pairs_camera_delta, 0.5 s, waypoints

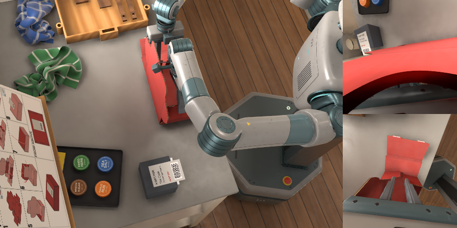R -29 -215 1764, -5 59 81, 95 -21 21, 34. L 36 -18 1646, 2 73 68, -27 -65 71, 2. Base. Camera 1616, 11 -38 -92

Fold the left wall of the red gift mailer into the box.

R: position x=-1 y=+6 z=+12 rotation rx=+0.4 ry=+0.5 rz=-0.2 grip=+2 | L: position x=+10 y=+62 z=+2 rotation rx=+19.4 ry=-4.1 rz=+4.3 grip=-2 | base forward=+0 left=+0 turn_left=+0.0
